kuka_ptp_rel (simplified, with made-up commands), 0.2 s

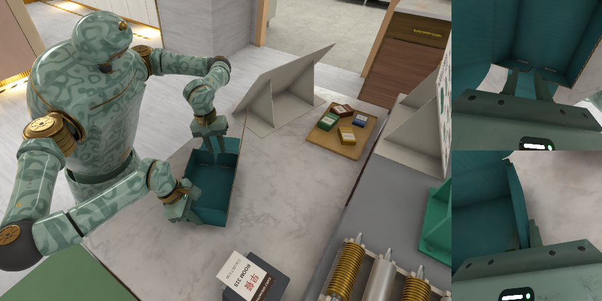R joints 115 62 -91 126 88 -86 84, 603 -242 21, 48 8 -87, 15 -99 0, 12. L joints 115 12 -77 101 118 -123 46, 578 -10 78, 26 -5 -96, -96 -14 -25, 32. Torso joints 53. Base. Camera 799 -593 702, -22 67 -71, 95 31 0

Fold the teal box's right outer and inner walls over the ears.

L: GRIP(33.0)
